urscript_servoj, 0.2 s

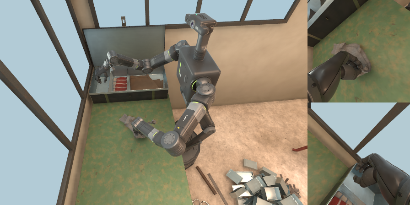R joints 51 16 -17 81 23 -85 8, 630 -209 1064, 7 1 -100, 99 14 7, 17, tips 15 31 124, 21 63 125, 4 63 125, -13 63 122, -27 65 110. L joints 75 46 -107 100 86 -48 -34, 383 179 855, -3 29 -96, -6 96 29, 0, tips 14 -48 122, 24 -57 125, 3 -57 125, -13 -52 121, -28 -54 109. Torso joints 393. Base. Camera 392 777 1933, -10 -63 -77, -99 16 0
servoj([0.8861, 0.2806, -0.3053, 1.4207, 0.4052, -1.4886, 0.1319]) # right
rq_move(209) # right
set_thumb([0.015, 0.031, 0.124]) # right
set_index([0.021, 0.063, 0.125]) # right
set_middle([0.004, 0.063, 0.125]) # right
set_ring([-0.013, 0.063, 0.122]) # right
set_little([-0.027, 0.065, 0.110]) # right
servoj([1.3090, 0.8089, -1.8719, 1.7533, 1.4982, -0.8292, -0.5880]) # left
rq_move(255) # left
set_thumb([0.014, -0.048, 0.122]) # left
set_index([0.024, -0.057, 0.125]) # left
set_middle([0.003, -0.057, 0.125]) # left
set_ring([-0.013, -0.052, 0.121]) # left
set_little([-0.028, -0.054, 0.109]) # left
set_torso([0.393])
set_base([0.000, 0.000, 0.0000])

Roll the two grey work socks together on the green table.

servoj([0.8863, 0.2806, -0.3052, 1.4193, 0.4055, -1.4877, 0.1314]) # right
set_middle([0.004, 0.064, 0.125]) # right
set_little([-0.027, 0.066, 0.110]) # right
servoj([1.3361, 0.7349, -1.8974, 1.7519, 1.4212, -0.8981, -0.4729]) # left
set_thumb([0.020, -0.079, 0.103]) # left
set_index([0.020, -0.038, 0.116]) # left
set_middle([0.004, -0.047, 0.120]) # left
set_little([-0.028, -0.053, 0.109]) # left
set_base([0.000, 0.000, 0.0001])
